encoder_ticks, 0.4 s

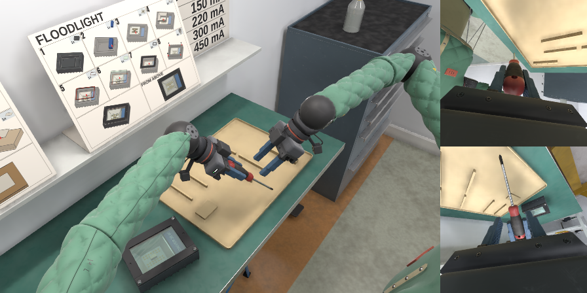R joints 100 43 -83 134 -98 61 37, 581 32 175, 33 57 -76, -87 50 0, 50. L joints 119 50 -112 116 149 -63 108, 613 89 164, -36 -61 -71, 87 -50 0, 33. Torso joints 454. Camera 150 557 863, 56 -48 -68, -67 -75 -2
3191,2537,1105,3569,928,2739,2471,50,3399,2613,770,3363,3742,1331,3274,33,454

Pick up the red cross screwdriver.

3191,2536,1105,3569,928,2739,2471,50,3445,2622,748,3367,3694,1321,3334,0,454
